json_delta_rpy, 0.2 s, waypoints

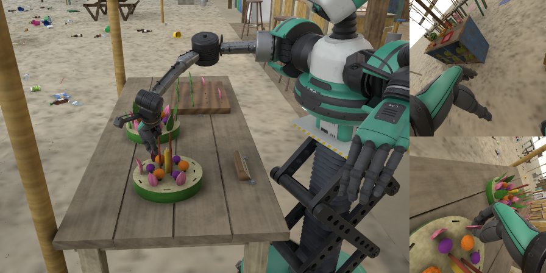R 540 -245 47, -25 12 -96, 10 -98 -15, 2, tips 14 38 124, 23 53 125, 6 55 125, -10 41 59, -22 40 53. L 349 401 281, -1 0 -100, -94 -34 0, 96, tips 15 12 123, 21 -106 124, 4 -106 125, -13 -107 122, -28 -104 102. Base. Camera 805 745 612, -37 -81 -45, -91 41 0

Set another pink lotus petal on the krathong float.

{"right": {"position": {"x": 0.1, "y": 0.1, "z": 1.2}, "grip": 0.00, "thumb": {"thumb_x": 1.0, "thumb_y": 1.5, "thumb_z": 0.0}, "index": {"index_x": 0.0, "index_y": -1.0, "index_z": 0.5}, "middle": {"middle_x": -0.2, "middle_y": -1.7, "middle_z": -0.7}, "ring": {"ring_x": -0.1, "ring_y": 0.2, "ring_z": 0.6}, "little": {"little_x": 0.2, "little_y": 0.0, "little_z": -0.1}}, "left": {"position": {"x": 0.1, "y": -0.1, "z": 0.0}}, "base": {"forward": 0.0, "left": 0.1, "turn_left": 0.0}}
